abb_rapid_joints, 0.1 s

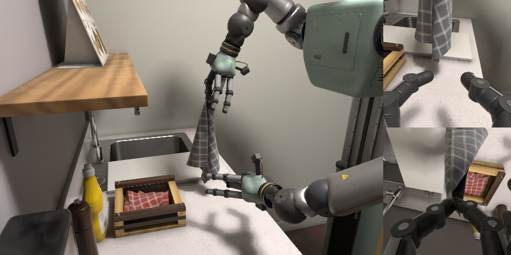R joints 131 12 -118 119 -70 9 90, 503 -83 1260, 35 -17 -92, -14 96 -23, 0, tips 0 0 142, 23 78 145, 0 11 149, -23 78 145. L joints 54 57 -100 97 1 38 136, 464 83 1051, 10 -97 -21, -99 -10 -1, 33, tips 0 26 145, 23 -101 131, 0 -24 146, -23 -101 131. Torso joints 938. Base. Camera 774 753 1465, -23 -91 -33, -97 25 -1
T_ROB_R: MoveAbsJ [131.5,12.4,-117.8,118.8,-70.0,8.8,90.0], vmax, fine, tool0;
T_ROB_R: g_MoveTo 0.0;
T_ROB_R: Set_thumb [0.0,0.4,142.2];
T_ROB_R: Set_index [23.0,78.0,144.6];
T_ROB_R: Set_middle [0.0,10.6,149.0];
T_ROB_R: Set_ring [-23.0,77.8,144.8];
T_ROB_L: MoveAbsJ [53.7,57.4,-100.0,97.3,1.0,37.8,136.5], vmax, fine, tool0;
T_ROB_L: g_MoveTo 32.8;
T_ROB_L: Set_thumb [0.0,26.2,145.0];
T_ROB_L: Set_index [23.0,-100.6,131.0];
T_ROB_L: Set_middle [0.0,-24.3,146.2];
T_ROB_L: Set_ring [-23.0,-101.1,130.6];
Set_torso [938.1];
Set_base [0.0,0.0,0.0];

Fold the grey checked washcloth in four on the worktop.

T_ROB_R: Set_thumb [0.0,22.5,127.4];
T_ROB_R: Set_index [23.0,77.7,144.7];
T_ROB_R: Set_middle [0.0,-34.5,115.5];
T_ROB_L: g_MoveTo 33.4;
T_ROB_L: Set_thumb [0.0,26.3,144.8];
T_ROB_L: Set_index [23.0,-103.3,128.4];
T_ROB_L: Set_middle [0.0,-24.4,146.1];
T_ROB_L: Set_ring [-23.0,-102.1,129.8];
